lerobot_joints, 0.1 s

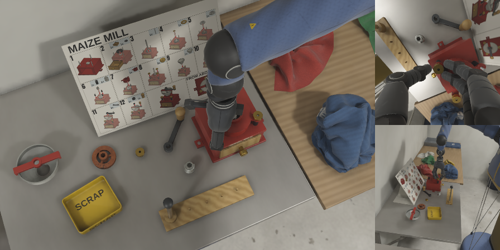R joints 109 41 -127 125 -62 -1 -152, 599 -217 144, -1 0 -100, 78 -63 -1, 25, tips 0 -25 177, 15 24 178, -15 21 177. Torso joints 772. Base. Camera 249 67 1213, 35 -19 -92, -50 -86 -1
{"j1.pos": 109.3, "j2.pos": 40.6, "j3.pos": -126.8, "j4.pos": 125.4, "j5.pos": -62.5, "j6.pos": -1.1, "j7.pos": -151.6, "grip.pos": 16, "thumb_x.pos": 0.0, "thumb_y.pos": -25.1, "thumb_z.pos": 176.7, "index_x.pos": 15.2, "index_y.pos": 23.6, "index_z.pos": 178.0, "middle_x.pos": -15.2, "middle_y.pos": 21.3, "middle_z.pos": 177.1, "t1.pos": 771.7, "forward.pos": 0.0, "left.pos": 0.0, "turn_left.pos": 0.0}

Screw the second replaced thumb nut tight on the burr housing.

{"j1.pos": 110.3, "j2.pos": 40.2, "j3.pos": -128.3, "j4.pos": 125.3, "j5.pos": -61.3, "j6.pos": -0.8, "j7.pos": -163.2, "grip.pos": 11, "thumb_x.pos": 0.0, "thumb_y.pos": -20.1, "thumb_z.pos": 176.7, "index_x.pos": 15.2, "index_y.pos": 18.5, "index_z.pos": 178.0, "middle_x.pos": -15.2, "middle_y.pos": 18.5, "middle_z.pos": 178.2, "t1.pos": 770.1, "forward.pos": 0.0, "left.pos": 0.0, "turn_left.pos": 0.0}
